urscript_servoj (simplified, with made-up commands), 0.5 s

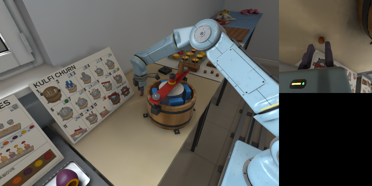R joints 28 60 32 73 -51 66 -69, 680 -127 35, 0 1 -100, -87 50 0, 32. Torso joints 472. Base. Camera 243 393 564, 52 -59 -62, -78 -62 -6
servoj([0.4928, 1.0422, 0.5630, 1.2762, -0.8934, 1.1562, -1.2056])
rq_move(143)
set_torso([0.472])
set_base([0.000, 0.000, 0.0000])

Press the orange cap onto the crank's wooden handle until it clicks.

servoj([0.4852, 1.0789, 0.5501, 1.2671, -0.8961, 1.1205, -1.1875])
